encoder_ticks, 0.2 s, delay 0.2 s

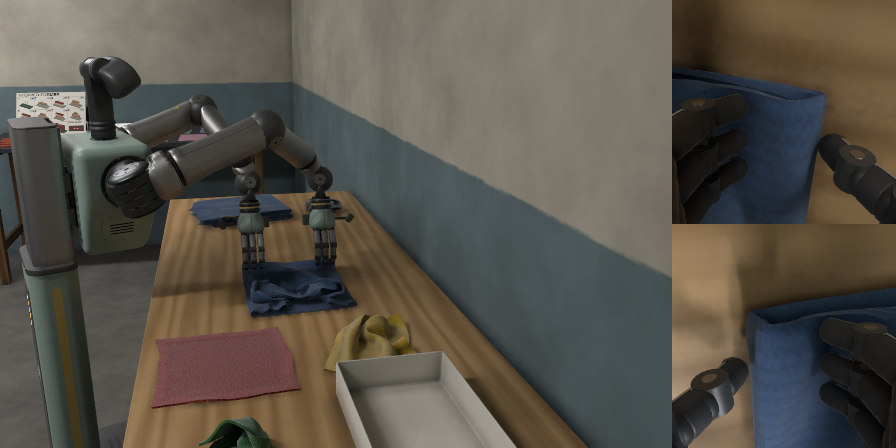R joints 113 3 -137 70 -69 35 -100, 610 -151 37, -9 -21 -97, -32 -92 23, 45, tips 0 -32 145, 23 31 146, 0 31 146, -23 30 146. L joints 111 8 -113 109 -52 16 84, 416 -75 36, -7 -21 -97, 31 92 -23, 45, tips 0 32 145, 23 -31 146, 0 -31 146, -23 -31 147. Torso joints 615. Base. Camera -249 -1680 674, 49 82 -29, 86 -51 0
3334,2082,489,2850,1266,2449,910,45,0,-32,145,23,31,146,0,31,146,-23,30,146,3312,2141,767,3283,1460,2225,3002,45,0,32,145,23,-31,146,0,-31,146,-23,-31,147,615,0,0,2048

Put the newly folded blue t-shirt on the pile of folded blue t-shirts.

3327,2084,491,2854,1271,2440,916,46,0,-33,144,23,31,146,0,31,146,-23,30,146,3309,2141,765,3283,1461,2221,3001,46,0,32,145,23,-31,146,0,-31,146,-23,-31,147,615,0,0,2048
